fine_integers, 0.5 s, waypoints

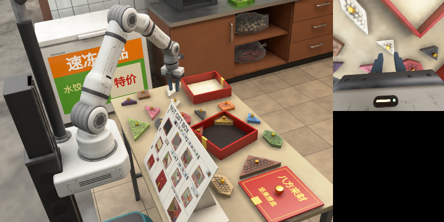R 514 315 104, 0 0 -100, 67 -74 0, 27. Base. Camera 42 -1162 983, 23 81 -55, 94 -33 -9
51432,31468,10449,-29334,-11217,-60,2718,0,0,0

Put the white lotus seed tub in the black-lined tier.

51433,31613,4086,-29235,-11473,-57,2718,12,0,0
